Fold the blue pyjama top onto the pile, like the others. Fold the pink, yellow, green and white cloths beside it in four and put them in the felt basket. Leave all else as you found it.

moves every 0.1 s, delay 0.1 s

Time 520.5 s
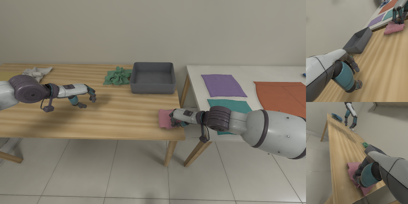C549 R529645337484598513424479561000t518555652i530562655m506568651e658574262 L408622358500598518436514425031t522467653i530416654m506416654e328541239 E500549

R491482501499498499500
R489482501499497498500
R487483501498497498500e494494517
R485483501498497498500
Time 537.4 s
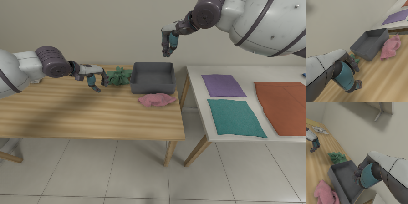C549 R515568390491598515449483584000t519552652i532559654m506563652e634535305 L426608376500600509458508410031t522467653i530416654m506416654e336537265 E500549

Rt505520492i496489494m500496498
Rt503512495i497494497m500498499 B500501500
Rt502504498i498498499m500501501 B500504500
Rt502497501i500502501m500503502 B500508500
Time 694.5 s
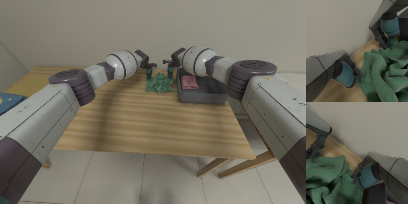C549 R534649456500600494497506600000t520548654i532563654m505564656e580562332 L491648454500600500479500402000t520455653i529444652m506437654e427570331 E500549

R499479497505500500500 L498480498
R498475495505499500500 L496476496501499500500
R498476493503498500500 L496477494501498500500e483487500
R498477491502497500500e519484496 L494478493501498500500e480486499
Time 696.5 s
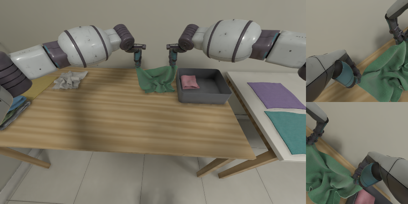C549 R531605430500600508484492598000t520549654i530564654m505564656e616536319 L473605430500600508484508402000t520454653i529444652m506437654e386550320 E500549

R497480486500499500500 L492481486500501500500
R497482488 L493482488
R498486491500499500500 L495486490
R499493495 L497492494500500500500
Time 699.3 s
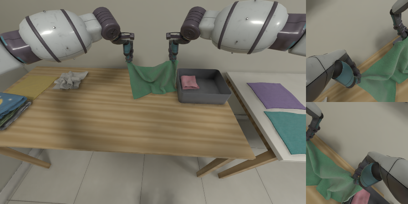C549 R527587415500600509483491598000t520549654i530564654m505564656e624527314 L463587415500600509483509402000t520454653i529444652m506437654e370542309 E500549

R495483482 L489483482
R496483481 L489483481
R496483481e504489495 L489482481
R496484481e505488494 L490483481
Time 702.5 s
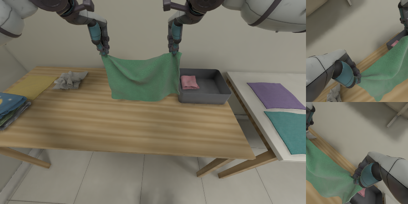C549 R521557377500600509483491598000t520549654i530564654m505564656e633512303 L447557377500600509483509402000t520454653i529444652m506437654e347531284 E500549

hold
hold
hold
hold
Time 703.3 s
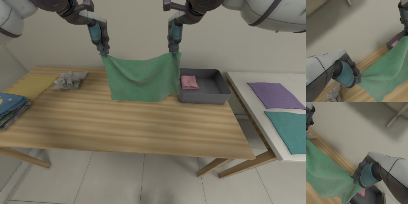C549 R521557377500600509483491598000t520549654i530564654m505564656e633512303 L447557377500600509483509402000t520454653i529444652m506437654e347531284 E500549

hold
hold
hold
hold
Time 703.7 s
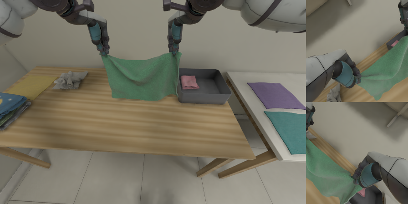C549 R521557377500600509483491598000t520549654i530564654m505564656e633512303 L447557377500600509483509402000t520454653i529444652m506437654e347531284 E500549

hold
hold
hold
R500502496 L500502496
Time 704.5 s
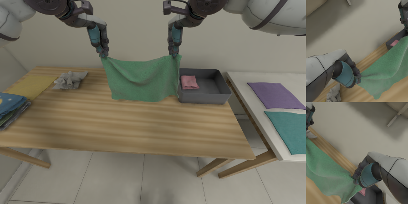C549 R521559374500600509483491598000t520549654i530564654m505564656e634512301 L446558374500600509483509402000t520454653i529444652m506437654e346531282 E500549

R500512480e507504495 L497511480
R501513481 L497513481
R501514482 L498514482
R501514483 L498514483
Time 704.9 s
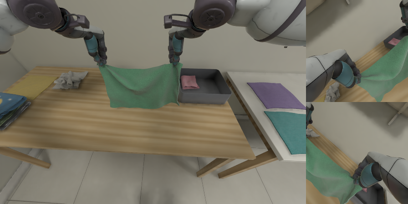C549 R521564365500600509483491598000t520549654i530564654m505564656e637514299 L445564365500600509483509402000t520454653i529444652m506437654e342532276 E500549

R501515483 L498514483
R501515483 L498515483
R501515482e504503496 L498515482
R501516482499500500500 L498516482
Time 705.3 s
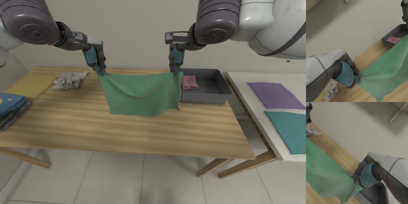C549 R522570358500600509483491598000t520549654i530564654m505564656e639517298 L444570358500600509483509402000t520454653i529444652m506437654e339535270 E500549

R501516482 L498516482
R501517483 L499517483
R501519485 L499518485e496501489
R500519491 L499519491
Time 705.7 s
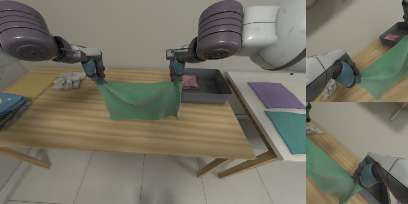C549 R522576350500600509483491598000t520549654i530564654m505564656e641519296 L443576350500600509483509402000t520454653i529444652m506437654e336537265 E500549

R500519497 L499519497
R501522504 L499521504
R501520511 L499519511
R501518515501499500500 L500519514501500500500
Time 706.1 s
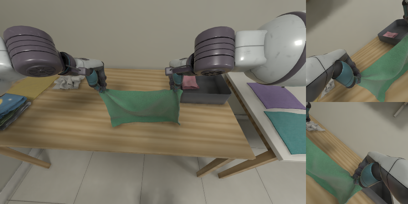C549 R522586348500600509483492598000t520549654i530564654m505564656e641524297 L443585348500600509483509402000t520454653i529444652m506437654e336540263 E500549

R501517515503499500500 L500517515503500501500
R501516516503500500500e499506503 L500516516503500500500
R500515516503500500500 L500515517503500500500
R499514517503500500500 L499515517503500500500
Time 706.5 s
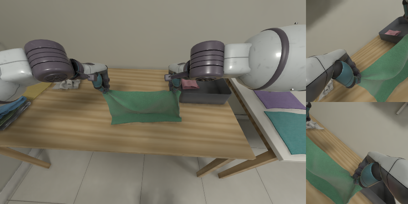C549 R523593355500599511482489598000t520549654i530564654m505564656e640528298 L443593355500599511483511402000t520454653i529444652m506437654e337543266 E500549

R500515517504500500500 L500514517504500500500e502503505
R501515517504500500500 L500515517504500500500
R501515517504500501500 L500515517504500500500
R501515516504500501500 L500515516504500500500
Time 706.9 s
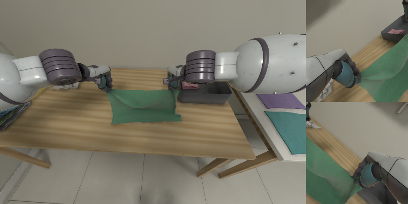C549 R523599362500599516482485597000t520549654i530564654m505564656e639532300 L443599362500599516483515403000t520454653i529444653m506436654e338545268 E500549

R501515516505500500500 L500515516505500500500
R500515516505500500500t505531487e496509504 L500515516505500500500
R500516516505500500500e496510504 L500516516505500500500
R500515517505500500500e496510504 L500515517505500500500
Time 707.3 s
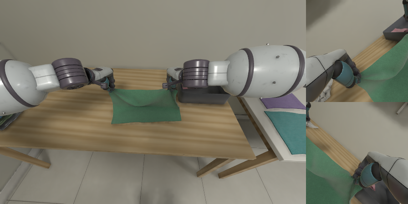C549 R523605370500598522483479596000t520549654i530564654m505564656e638536302 L443605370500598521483521404000t520454653i529444653m506436654e340549271 E500549

R500516516505500500500 L500516516505500500500
R501515517506500500500 L499515516506500500500
R501516516506500500500 L500516516507500500500
R500516516507500500500 L500515516507500500500
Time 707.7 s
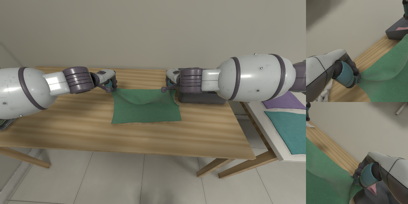C549 R523612377500596529483472594000t520549654i530564654m505564656e636541304 L443612377499596528483528405000t520454653i529444653m506436655e341553273 E500549

R500517515507500500500e497512503 L500516516507500499500i499514493
R500516515507500500500 L499516516507500500500
R500515515507500500500 L500515515507500500500
R500514515507500500500 L500514515507500500500
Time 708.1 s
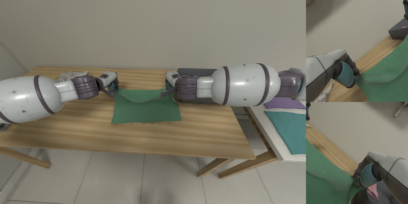C549 R523619384500593537483463591000t520549654i530564654m505564656e634547305 L443618384500593537483537409000t520454653i530444653m506436655e343559275 E500549

R500514514507500500500 L500514514507500500500e504511503
R501511512507500500500 L500511512507500500500
R500508508505499500500 L501508508505500500500
R500503504 L500504504503500500500
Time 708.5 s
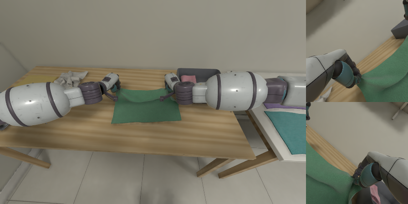C549 R522624390501589546483455587000t520549654i530564654m505564656e632553306 L443624391500589546483545413000t520454653i530444653m506436655e345564276 E500549

R500501501501500500500
hold
R500500500501500501500
hold
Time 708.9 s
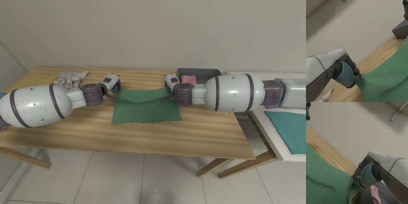C549 R522625392500588548482453586000t520549654i530564654m505564656e632555306 L443625392500588548483547414000t520454653i530444653m506436655e346565276 E500549

hold
hold
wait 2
R500500501
hold
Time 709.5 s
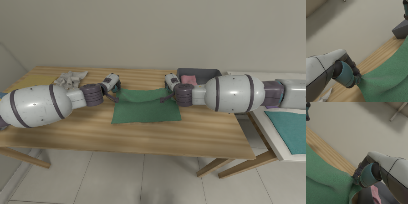C549 R522625392500587549483452586000t520549654i530564654m505564656e632555306 L443625392500588548483547414000t520454653i530444653m506436655e346565276 E500549

hold
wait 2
R502499499 L500499497
R505498497 L500498494500499500500
R508497495499500501500 L500497490500498500500
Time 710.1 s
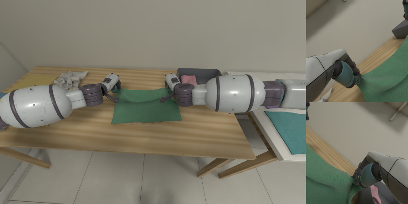C549 R523625392500587549483452586000t520549654i530564654m505564656e632555305 L443625391500588548483547414000t520454653i530444653m506436655e346565276 E500549

R509496494e510494492 L501496487499497500500
R510496493499500502500e509493492 L501496486499497500500
R509497492e510496491 L500497486499497500500
R508499490500500501500 L498498486500498500500
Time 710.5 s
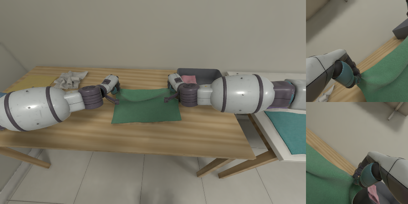C549 R527623389498588547484453587000t520549654i530564654m505564656e636553302 L443623386498588547487547413000t520454653i530444653m506436655e345565275 E500549

R508499490 L498498487
R507499488501500500500 L498499486502499501500
R506499487502500500500 L498500486
R505500489 L497500489501500500500e496497493
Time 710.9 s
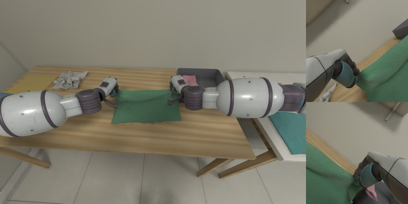C549 R530623384497587548484452586000t520549654i530564654m505564656e640553298 L442622380497587549488548413000t520454653i530444653m506436655e343565271 E500549

R503500492501500500500 L497500493501500500500e496496494
R502500496501500500500 L498500496
hold
hold
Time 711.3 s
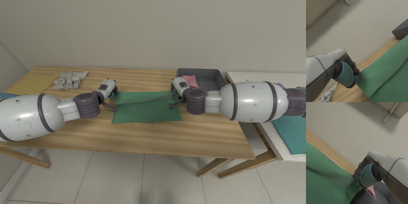C549 R531622382497586550484450585000t520549654i530564654m505564656e642554296 L442622377497587550488549414000t520454653i530444653m506436655e342565269 E500549

hold
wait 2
R501503497501500500500 L499502498502500500500
R501506493503500500500 L499505494503500500500
R502510487505500500500 L499509490505500501500
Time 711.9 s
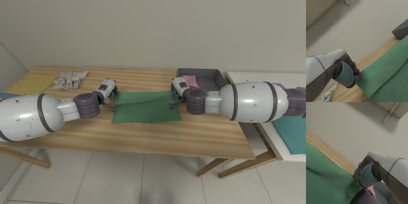C549 R531623381497586551484450585000t520549654i530564654m505564656e642555295 L442623377497586551488550414000t520454653i530444653m506436655e341565268 E500549

R503512484506500500500e502512494 L499511487506500501500
R503514483506500500500 L499513485506500501500
R502513484507500500500 L499513485507500500500
R501514484507500501500 L500514485507500500500
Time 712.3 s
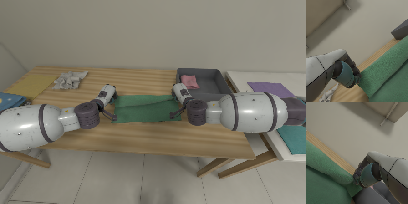C549 R532627375496582557484443581000t520549654i530564654m505564656e644559293 L441626371496582557487556418000t520454653i530444653m506436655e340568265 E500549

R501515484506501500500 L500515485506500501500
R502516485506501500500e499514495 L500515485506500501500e500509494
R502516485506500500500e499513495 L500515485506500500500e501508495
R501515485505500500500e500513495 L500515485505500500500
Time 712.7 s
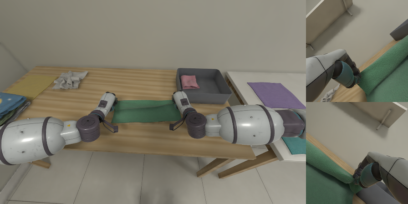C549 R532633369496576564485436575000t520549654i530564654m505565656e644567290 L441632365496576564487564424000t520454653i530444653m506436655e340573261 E500549

R501515485504500500500e500513495 L500515485504500501500
R501514485504500500500e500512495 L501514485504500501500
R501514485503500500500 L501514485503500500500
R501514484502500500500 L500513485
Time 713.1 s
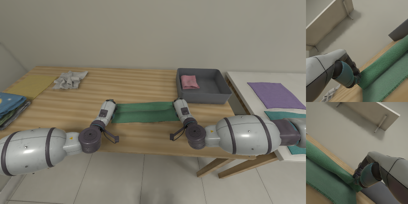C549 R533638362496572569485431571000t520549654i530564654m505565656e644572287 L442638359496572570486569428000t520454653i530444653m506436655e340576258 E500549

R501512485 L500512484
R501509487 L501509487
R501506491 L500506491
R501503495 L500503496
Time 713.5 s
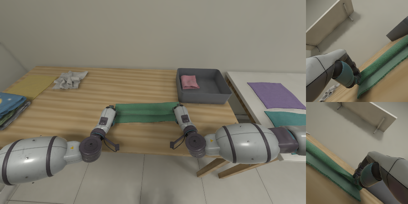C549 R533643356496571571485430569000t520549654i530564654m505565656e644576285 L442643353496571570487569429000t520454653i530444653m506436655e340579256 E500549

hold
hold
hold
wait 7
R500499499 L500499498
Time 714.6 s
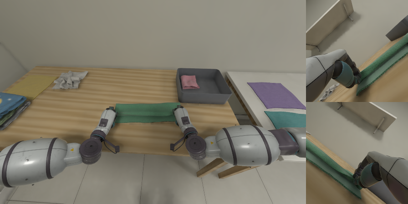C549 R533644355496571571485430569000t520549654i530564654m505565656e644577284 L442644352496571570487569429000t520454653i530444653m506436655e340579255 E500549

R500498498 L500497497
R501497496 L500496495
R501497495e501497500 L500497494
R501499495 L500498494
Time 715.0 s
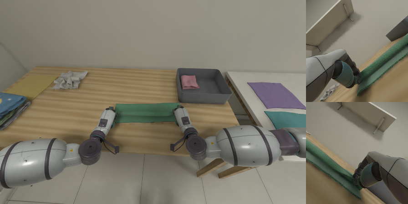C549 R533643354496571571485430570000t520549654i530564654m505565656e645577284 L442643350496571570487569429000t520454653i530444653m506436655e340579255 E500549

R500500495 L500500494
R501502495 L500502494
R501502495 L500502494
R501503496 L500502495
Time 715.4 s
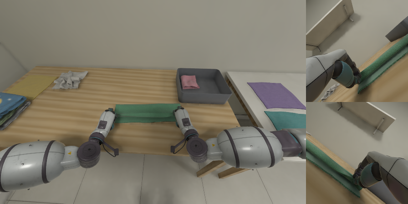C549 R533643352496571571485430569000t520549654i530564654m505565656e645576284 L442643348496571570487569429000t520454653i530444653m506436655e340579253 E500549

R501503497 L500502496
R500502498 L500502498
R500501499 L500501499
hold
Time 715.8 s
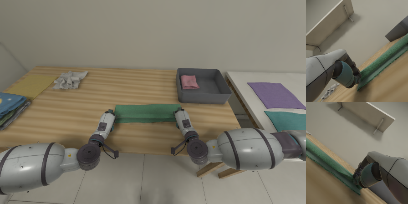C549 R533644351496571571485430569000t520549654i530564654m505565656e645577283 L443643346496571570487569429000t520454653i530444653m506436655e340579253 E500549

hold
Rt504527489i499486493m501490494 Lt504476491i499511495m500508495
Rt503510495i500499498m501502497 Lt503490496i500493502m500497498
R501500499t502490499i500516501m501513500 Lt502507499i501482502m500484500
Rt501483500i500516501m501516499 L500499499t502514500i501475502m500484500
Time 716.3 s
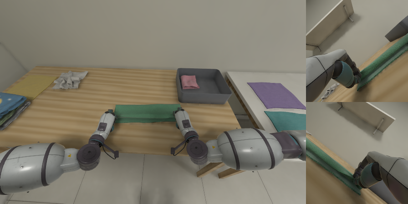C549 R533644350496571571485430569000t520549653i530566654m505567655e645577283 L443643346496571570487569429000t519452652i530441654m506433654e340579253 E500549

Rt502481501i499517500m500515499 Lt502517502i500478501m500484500
Rt500489501i500509500 L500500500t500510501i499486500m500493500
Rt500497500i500503500 Li499495500
Rm500501500 Lm500501500
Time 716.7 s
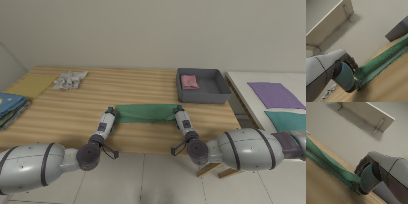C549 R534644350496571571485430569031t522532653i530584655m506583654e645577283 L442643346496571570487569429031t521467653i530417655m506415655e339579253 E500549

R499499500 Li500499500
R500499499 L500499499
R500499498 L500499498m500501500
R500499498 L500499498m500501500
R500499498 L501499498
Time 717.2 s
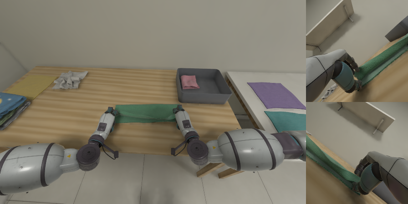C549 R534644350496571571485430569031t521533653i530583655m506584654e645577283 L442643345496571570487569429031t521467653i530416654m506416655e339579252 E500549

R500499498 L501498498i500501500
R500499498 L500499498m500501499
R500498498 L500499498e500498502
L500499498e500497503
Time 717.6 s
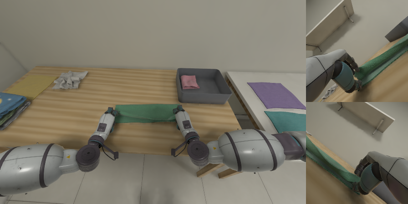C549 R534643349496571571485430569031t521533653i530583655m506584654e645577282 L443642345496571570487569429030t521467653i530417654m506417655e339579252 E500549

hold
R500500500
Li500499500
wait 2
Lm500499500
Lm500499501
Li500507500m500490500
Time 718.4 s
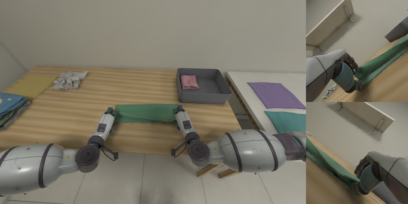C549 R534643349496571571485430569031t521533653i530583655m506584654e646577282 L443642344496571570487569429030t521467653i530417654m506417654e339578253 E500549

Lm500490500
Li500507500m500490500
Li500507500m500489500
Li500506500m500489500
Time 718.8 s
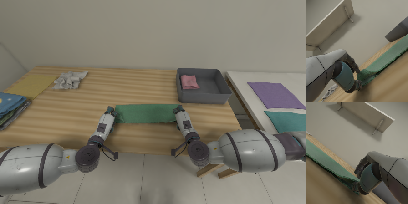C549 R534643349496571571485430569031t521533653i530583655m506584654e646577282 L443642344496571570487569429032t521467653i530423654m506407654e339578253 E500549

Li500504500m500489500
hold
hold
hold
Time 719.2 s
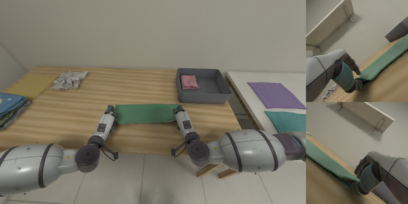C549 R534643349496571571485430569031t521533653i530583655m506584654e646577282 L443642344496571570487569429036t521467653i530429655m506394654e339578253 E500549

hold
R502498490499500500500t500497500i500503500m500503500e503497497 L498498492t500507500i500483500m500516500
R505495482498500500500t500493500i500507500m500507500e507494493 L496496484498500500500
R505490483495502501500t500493500i500507500 L491491484495499499500i500484500
R503486490493504501500t500495500 L485487489492499498500
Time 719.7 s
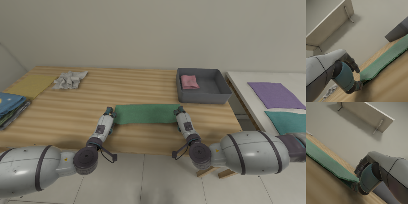C549 R535642345496572570485431570036t521530653i530586655m506587654e647576280 L442641341496572570487569428041t521472653i530417655m506405655e338577250 E500549

R501481499491506502500 L478484496490500498500
R499477505490507503500e499487508 L473482500488500497500
R499476508490507503500e497486511 L470481500488500497500
R499479507490506502500e498486511 L470481500489499497500
